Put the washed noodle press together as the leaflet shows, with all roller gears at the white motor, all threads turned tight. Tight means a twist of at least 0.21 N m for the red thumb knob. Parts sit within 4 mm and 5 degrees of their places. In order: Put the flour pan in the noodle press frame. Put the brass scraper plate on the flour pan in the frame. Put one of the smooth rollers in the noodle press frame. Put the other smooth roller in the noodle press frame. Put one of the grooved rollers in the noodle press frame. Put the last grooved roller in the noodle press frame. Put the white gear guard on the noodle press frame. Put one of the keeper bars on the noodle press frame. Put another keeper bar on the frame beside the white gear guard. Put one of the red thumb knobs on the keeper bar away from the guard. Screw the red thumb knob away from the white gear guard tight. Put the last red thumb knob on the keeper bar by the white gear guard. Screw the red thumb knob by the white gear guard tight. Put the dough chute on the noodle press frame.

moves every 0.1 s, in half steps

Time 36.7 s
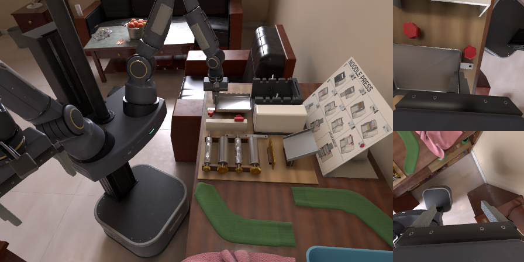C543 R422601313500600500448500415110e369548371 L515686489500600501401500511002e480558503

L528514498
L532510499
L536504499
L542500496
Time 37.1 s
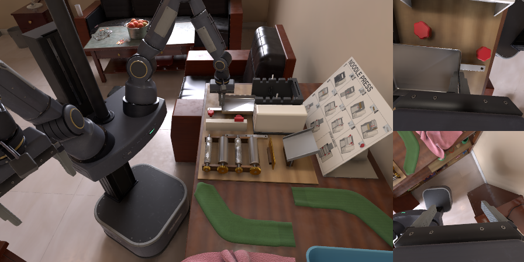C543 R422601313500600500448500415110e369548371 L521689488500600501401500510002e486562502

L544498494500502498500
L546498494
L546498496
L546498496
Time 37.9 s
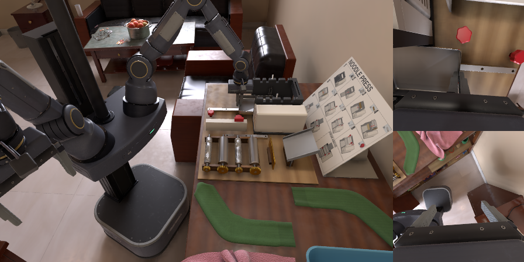C543 R422601313500600500448500415110e369548371 L543689486500600501401500511002e495569501

L542500496
L538500497
L532500497
L524500498
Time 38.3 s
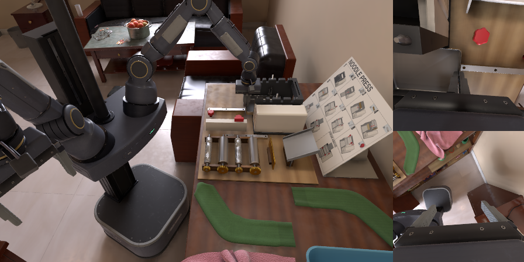C543 R422601313500600500448500415110e369548371 L551689485500600501401500511002e499573500

L512502499
L502502500
L498502500
hold
hold
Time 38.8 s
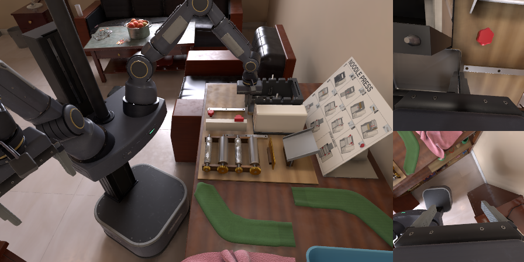C543 R422601313500600500448500415110e369548371 L552690485501600500401501511002e500574500

L498502500500500500514
hold
hold
hold
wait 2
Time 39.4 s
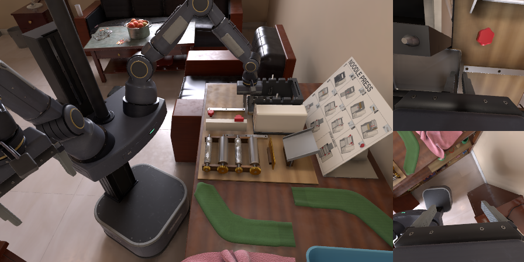C543 R422601313500600500448500415110e369548371 L552690485500600500401500511016e500575500

L498482500
L498452498
L501420490
L502398478
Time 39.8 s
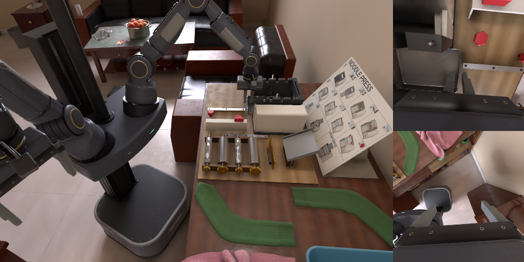C543 R422601313500600500448500415110e369548371 L552681484501600500401501511016e495570500

L503390468500500500512
L504390457
L509406439
L513428419
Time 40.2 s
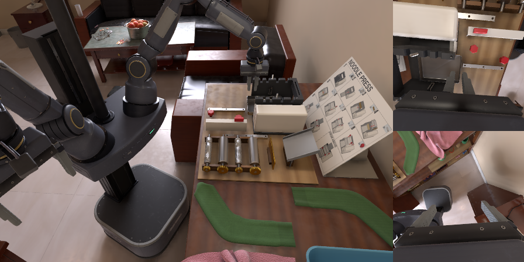C543 R421601313500600500448500415110e369548371 L554658474501600500401501511020e488562497

L515460400500498502500
L515488392
L516506384
L516522382
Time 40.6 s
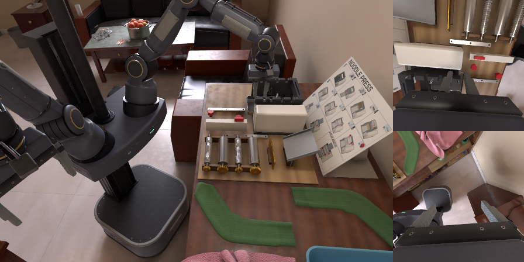C543 R422601313500600500448500415110e369548371 L557654451500600500401500510028e494566487

L516536388
L517546394
L515554394
L515558396
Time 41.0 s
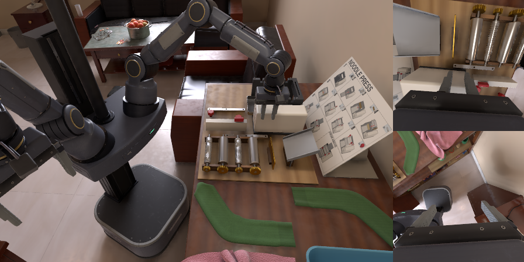C543 R422601313500600500448500415110e368548371 L561663427499600500400499510028e503576471

L514554406
L513552419
L509548443
L504540476
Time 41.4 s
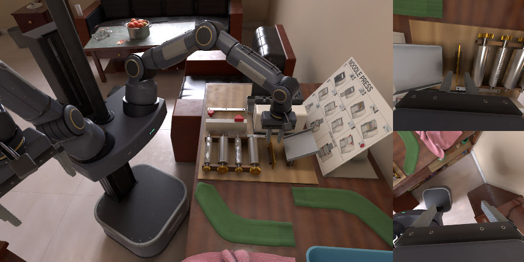C543 R422602313500600500448500415110e368548371 L564675409500600501401500510028e507590457

L502528496
hold
hold
L498498502
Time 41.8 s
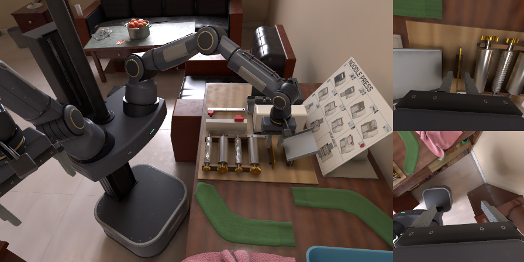C543 R421601313500600500448500415110e368548371 L564679408500600500401500510028e508592456

hold
L500504502
L500516502
L498526502
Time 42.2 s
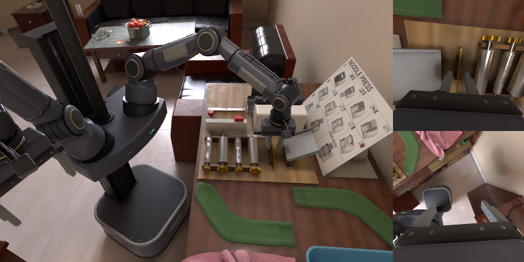C543 R421601313500600500448500415110e368548371 L564682408500600500401500510028e508593455

L498528502
L498526502
L498524502
L498516502
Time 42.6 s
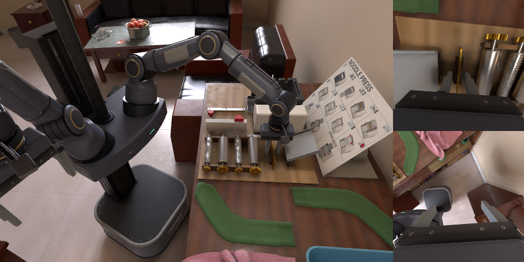C543 R422601313500600500448500415110e368548371 L564687408500600500401500510028e509596455

hold
hold
L498500500500500500472
hold
hold
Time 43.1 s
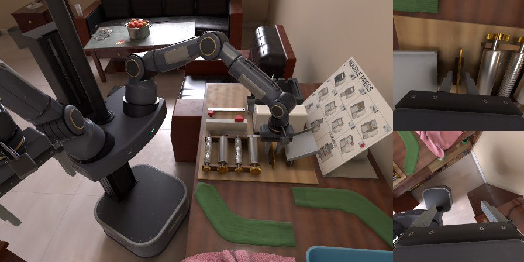C543 R422601313500600500448500415110e368548371 L564688408500600500401500510028e510596455

hold
hold
hold
L500494502
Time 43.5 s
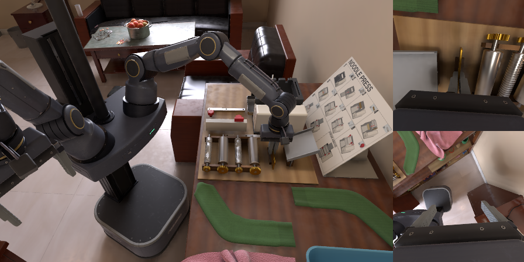C543 R422601313500600500448500415110e368548371 L564688408500600500401500510003e510596455

L500482502
L500468502
L498462500
L498466500
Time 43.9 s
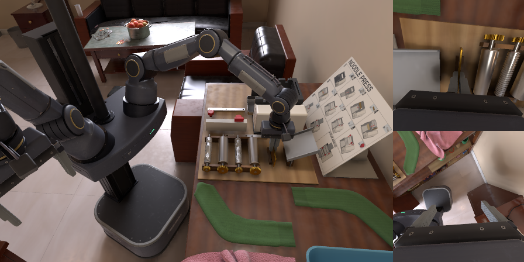C543 R422601313500600500448500415110e368548371 L564683408500600500401500510003e509594455

L498478502
L498490502
hold
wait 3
L498496504
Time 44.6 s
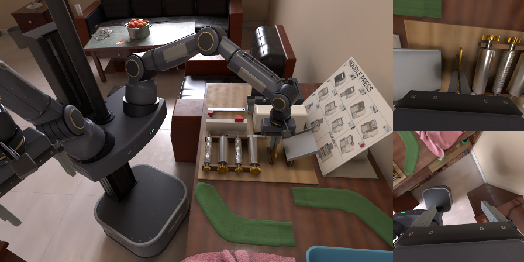C543 R422601313500600500448500415110e368548371 L564680408500600500401500510003e508592455

hold
hold
hold
L501474512
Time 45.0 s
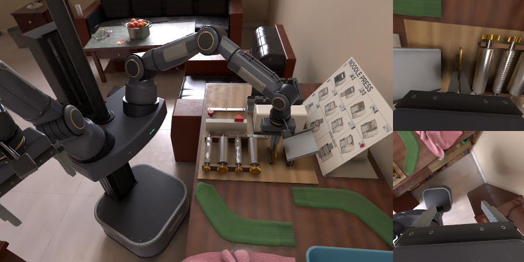C543 R422601313500600500448500415110e368548371 L564680408500600500401500510003e508592456

L504448524
L506422540
L508406549
L509396553
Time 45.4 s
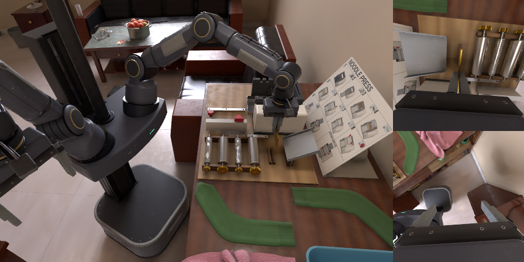C543 R421601313500600500448500415110e368548371 L566663417500600500401500510003e506584462

L509398555
L511400561
L512410569
L516426585
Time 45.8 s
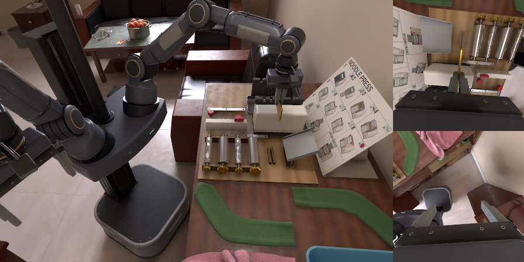C543 R422601313500600500448500415110e368548371 L568642431500600500401500510003e502575471

L519450597
L521474607
L522490611
L522500614
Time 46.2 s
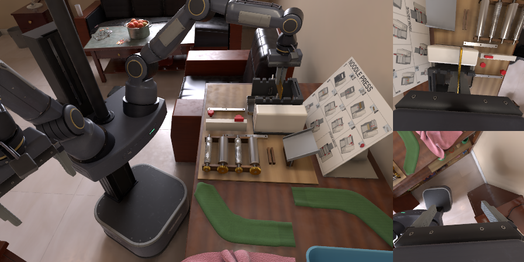C543 R422601313500600500448500415110e368548371 L573638455500600500401500510003e500572482

L520508611
L520516609
L519524601
L515542577
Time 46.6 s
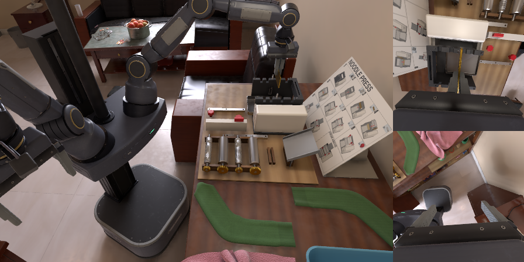C543 R422601313500600500448500415110e368548371 L578643477500600500400500510003e501574491

R498500500 L509558551
L502556526
L499544510
L498526502
